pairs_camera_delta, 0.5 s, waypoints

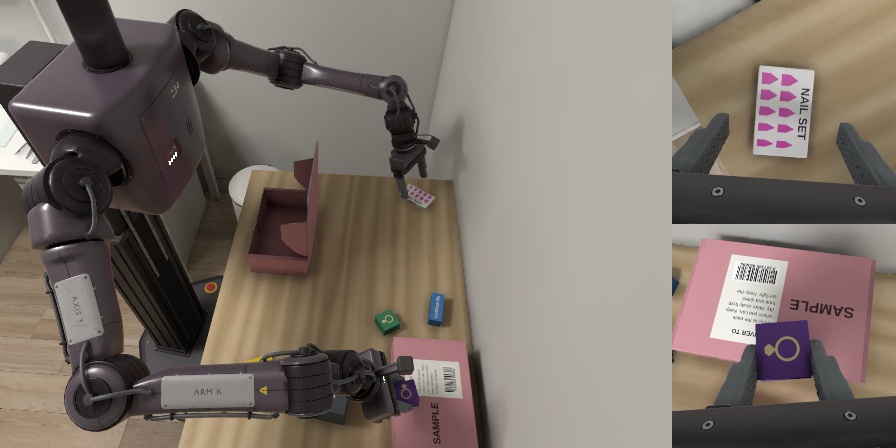R 123 319 864, 58 42 70, 18 77 -61, 41. L 224 -115 1324, 28 75 59, -61 62 -49, 92. Base. Camera 1014, 0 -62 -78

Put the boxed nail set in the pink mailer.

R: position x=+0 y=+0 z=+0 grip=-5 | L: position x=+10 y=+26 z=+22 rotation rx=+0.0 ry=+0.7 rz=+0.5 grip=-19 | base forward=+0 left=+0 turn_left=+0.0
